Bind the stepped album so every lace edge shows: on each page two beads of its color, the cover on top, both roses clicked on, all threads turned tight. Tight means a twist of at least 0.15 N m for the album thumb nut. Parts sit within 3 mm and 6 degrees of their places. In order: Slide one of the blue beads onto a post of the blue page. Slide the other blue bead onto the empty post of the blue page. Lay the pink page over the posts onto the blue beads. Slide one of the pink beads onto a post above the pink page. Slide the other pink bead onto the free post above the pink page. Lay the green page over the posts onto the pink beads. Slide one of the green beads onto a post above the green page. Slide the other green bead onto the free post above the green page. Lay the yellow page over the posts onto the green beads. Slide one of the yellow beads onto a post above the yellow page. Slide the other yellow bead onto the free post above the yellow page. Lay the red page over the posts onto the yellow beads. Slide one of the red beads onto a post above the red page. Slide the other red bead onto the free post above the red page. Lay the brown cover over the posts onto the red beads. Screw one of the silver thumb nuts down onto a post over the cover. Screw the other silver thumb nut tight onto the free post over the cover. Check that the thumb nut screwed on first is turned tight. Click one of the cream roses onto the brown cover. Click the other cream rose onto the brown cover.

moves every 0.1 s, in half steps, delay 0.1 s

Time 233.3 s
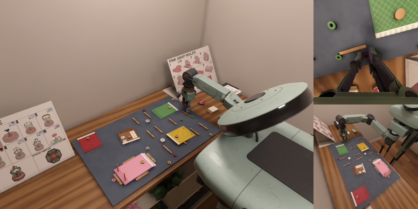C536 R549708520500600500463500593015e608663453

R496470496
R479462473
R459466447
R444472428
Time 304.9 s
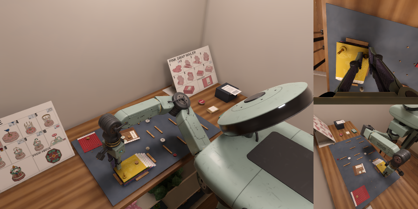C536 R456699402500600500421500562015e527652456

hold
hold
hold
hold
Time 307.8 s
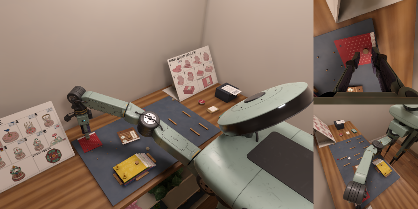C536 R407701456499600500462499592030e492662432

hold
R499518499
R499534499499500499500
R499536499
R499526499
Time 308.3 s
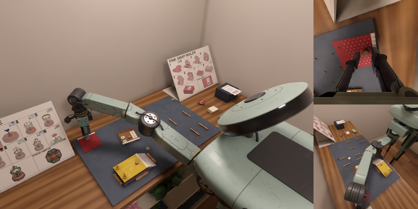C536 R407704456500600500462500592030e492664434

R500514500
R501508501
hold
hold
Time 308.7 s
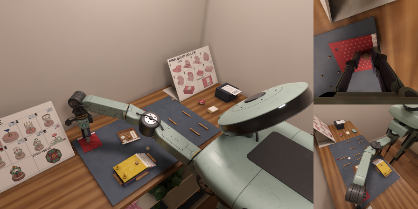C536 R407707456500600500462500592030e493665436

R501508501501500499490
R501508501501500499490
R500508503499500499490
hold
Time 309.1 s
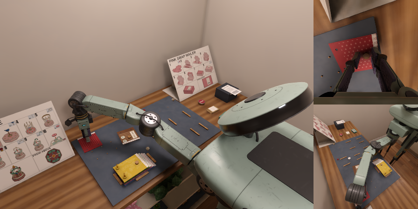C536 R407707456500600500462500592029e492666435

R501508501501500499500
R500508500501500499490
R499506501500500500490
hold
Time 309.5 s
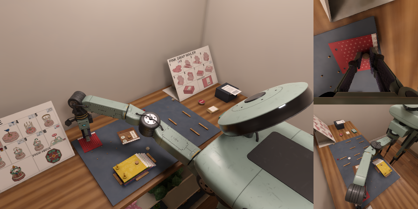C536 R407707456500600500462500592019e492665435

hold
hold
hold
hold
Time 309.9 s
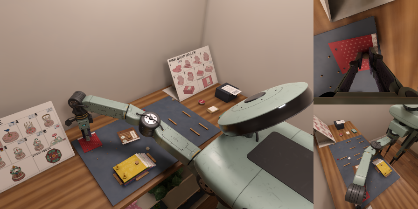C536 R407707456500600500461500592016e493666435

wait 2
R500490500
R504476498500502500500
R523464486500514500500
R550462472500526500500
R565468464500534500500
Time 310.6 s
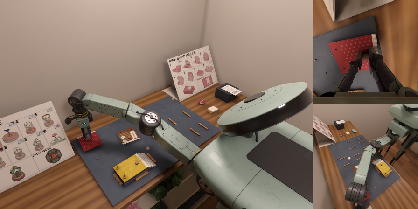C536 R410702454500600501468499595016e499661440

R570474461499538499500
R569480460499538499500
R566482463497536500500
R565484464497538500500
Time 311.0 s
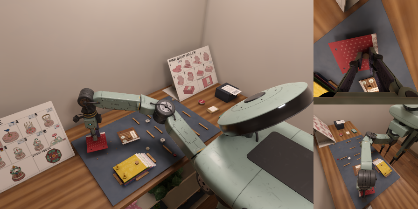C536 R423697446500600501491499600016e511656449

R563484463497538497500
R559484465497538497500
R558484466499538499500e545496519
R561486466499538499500e545500519
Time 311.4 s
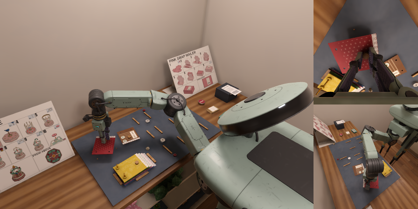C536 R436694439500600500519500598016e524650454

R558488466499538499500e545490513
R558488466499538499500e540498515
R559488465500538500500e540502515
R561492466499538499500e543494509
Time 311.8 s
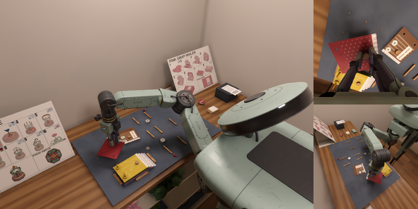C536 R449691431500600500546500589016e534650457

R562494465499536499500e540498509
R565494462499538499500e539506514
R566496463499538499500e541498508
R570500461499538499500e546496506
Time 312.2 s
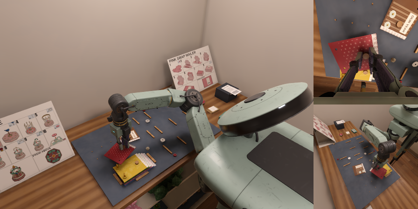C536 R463690424499600500569500572016e543649460

R570500458499536499500e537508510
R565500462499532499500e534508507
R554500471499524499500e533496500
R532498483499514499500e520494499
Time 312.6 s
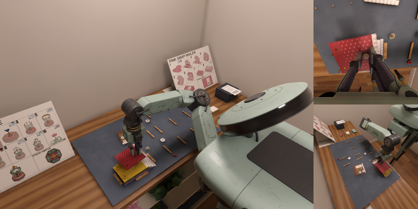C536 R478690415499600500586500551016e553650462

Re504498498
hold
hold
R481498485
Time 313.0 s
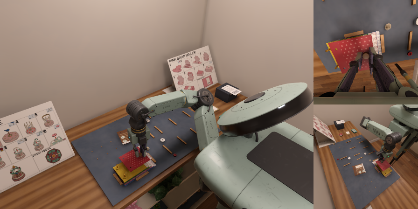C536 R482689413500600500589500546016e555649461

R465498471500498500500e446498494
R465502471e439512499
R476506481e456516501
R488508492e480510501
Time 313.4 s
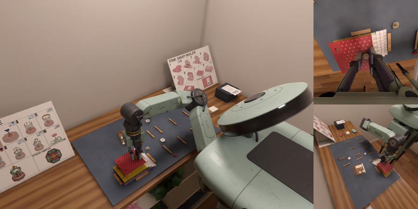C536 R476689408501600500588500547016e547649461

R496508496e493506502
R500508500
R501508501
R500512500
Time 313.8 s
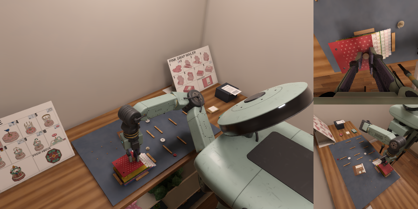C536 R475691407500600500589500547016e544651461

R500516500
R500520500
R500522500
R500518500
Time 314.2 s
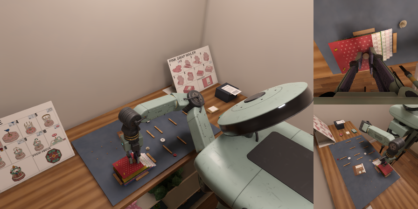C536 R475694407500600500588500547016e544652462

R500512500501500499510
hold
hold
hold
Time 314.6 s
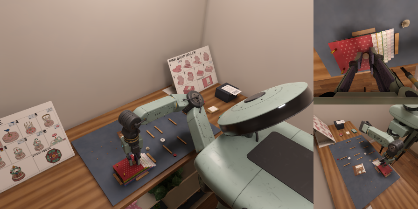C536 R475697407501600500588499547024e544653462

hold
hold
R500488500
R500476506
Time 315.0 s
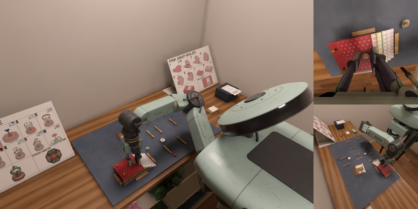C536 R475697407501600500588499547026e544653462

R502474534
R503478565500502500500
R506490592
R506500606500502500500e545534519
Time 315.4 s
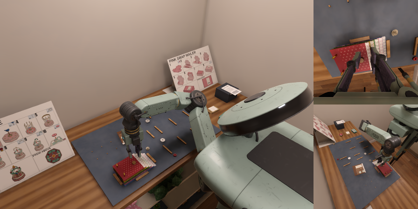C536 R476692420500600500589500546026e551654464

R507508612500504500500e542538519
R505510610e540524512
R505510610501504501500e547496499
R507512612e541494497
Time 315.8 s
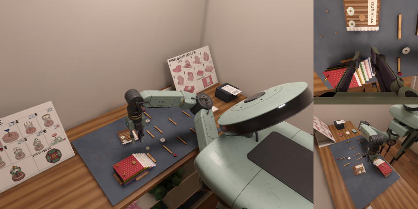C536 R477693441500600499590500544026e557660466

R507512612503502500500
R505512610501504499500
R504512609
R505512610501504501500
